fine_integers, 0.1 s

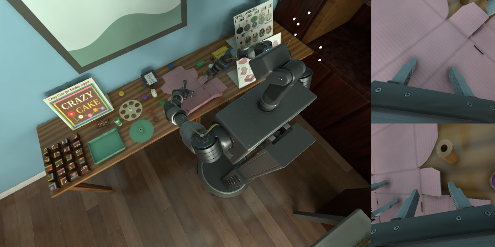R 648 -233 55, 36 37 -86, 14 -93 -35, 62. L 640 -45 18, 37 -53 -76, -82 -57 0, 70. Base. Camera -62 404 1219, 36 -19 -91, -58 -81 -6
64811,-23350,5524,-27091,-995,-5428,6225,63967,-4462,1825,23778,-12406,8768,7007,0,0,0

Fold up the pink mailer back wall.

64753,-22124,3872,-26092,-1422,-6008,6225,63882,-4379,717,23927,-12340,8653,7012,1,0,-1
